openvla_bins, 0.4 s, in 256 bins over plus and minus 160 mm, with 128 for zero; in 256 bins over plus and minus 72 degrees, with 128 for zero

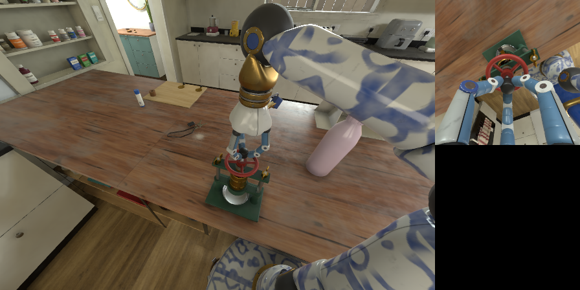R 71 18 398, 0 70 71, 16 70 -69, 19, tips 0 -17 145, 15 9 145, -16 9 146. Base. Head 20 46. Camera 557, 0 -70 -72

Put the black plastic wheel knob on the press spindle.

128 135 135 127 127 129 7 128 128 128 128 128 128 128 128 128 128 128 128 128 128
